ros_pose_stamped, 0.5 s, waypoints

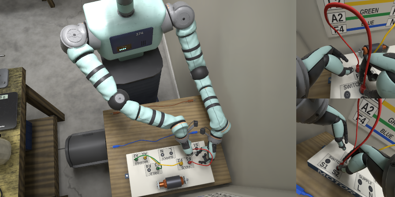R 571 148 945, 4 29 -95, 99 -13 0, 8, tips 13 25 104, 13 54 105, 6 37 60. L 626 170 966, 7 -63 -77, -100 -5 -5, 12, tips 13 -22 104, 13 -57 105, 5 -36 62. Base. Camera 629 -111 2032, -33 12 -94, 30 96 2
right_pose: {position: {x: 0.5713, y: 0.1480, z: 0.9448}, orientation: {x: -0.742, y: -0.653, z: -0.112, w: 0.100}}
right_gripper: {position: 0.0078}
right_thumb: {thumb_x: 0.0134, thumb_y: 0.0248, thumb_z: 0.1040}
right_index: {index_x: 0.0127, index_y: 0.0537, index_z: 0.1051}
right_middle: {middle_x: 0.0056, middle_y: 0.0368, middle_z: 0.0604}
left_pose: {position: {x: 0.6262, y: 0.1702, z: 0.9664}, orientation: {x: 0.677, y: -0.654, z: 0.260, w: 0.216}}
left_gripper: {position: 0.0117}
left_thumb: {thumb_x: 0.0133, thumb_y: -0.0223, thumb_z: 0.1041}
left_index: {index_x: 0.0132, index_y: -0.0570, index_z: 0.1054}
left_middle: {middle_x: 0.0055, middle_y: -0.0363, middle_z: 0.0624}
base: {forward: 0.0000, left: 0.0000, turn_left: 0.000}

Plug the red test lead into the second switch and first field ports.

right_pose: {position: {x: 0.5710, y: 0.1476, z: 0.9450}, orientation: {x: -0.743, y: -0.653, z: -0.112, w: 0.100}}
right_gripper: {position: 0.0032}
right_thumb: {thumb_x: 0.0124, thumb_y: 0.0278, thumb_z: 0.1040}
right_index: {index_x: 0.0127, index_y: 0.0496, index_z: 0.1051}
right_middle: {middle_x: 0.0056, middle_y: 0.0368, middle_z: 0.0626}
left_pose: {position: {x: 0.6262, y: 0.1704, z: 0.9661}, orientation: {x: 0.677, y: -0.654, z: 0.260, w: 0.216}}
left_gripper: {position: 0.0129}
left_thumb: {thumb_x: 0.0134, thumb_y: -0.0216, thumb_z: 0.1049}
left_index: {index_x: 0.0134, index_y: -0.0575, index_z: 0.1056}
left_middle: {middle_x: 0.0047, middle_y: -0.0364, middle_z: 0.0625}
base: {forward: -0.0002, left: 0.0000, turn_left: 0.000}
